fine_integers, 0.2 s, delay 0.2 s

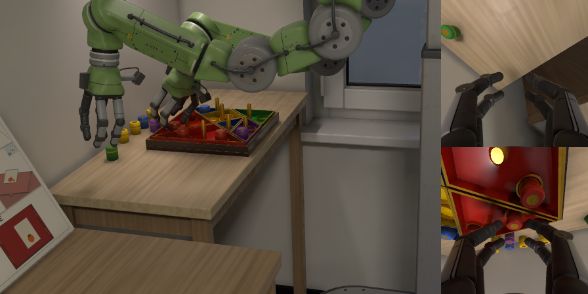R 544 7 793, 44 -18 -88, 38 93 0, 38, tips 18 -27 147, 18 27 146, -18 26 146, -18 -26 146. L 557 320 853, 11 13 -98, -78 62 0, 38, tips 18 27 147, 18 -27 146, -18 -27 146, -18 27 146. Base. Camera -202 1566 1340, 35 -87 -34, -94 -35 -6
54435,726,79311,5107,26072,-1248,3773,1802,-2695,14679,1842,2678,14650,-1842,2596,14622,-1842,-2596,14619,55750,31990,85334,-12931,26846,1085,3802,1816,2705,14692,1842,-2697,14631,-1842,-2654,14618,-1842,2695,14638,0,0,0

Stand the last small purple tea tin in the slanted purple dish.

57405,-1158,82658,5726,25653,-1548,3823,1801,-2704,14677,1842,2713,14656,-1842,2672,14623,-1842,-2672,14619,55761,31992,85331,-12931,26847,1093,3791,1816,2683,14687,1842,-2789,14667,-1842,-2687,14625,-1842,2705,14669,0,7,-1
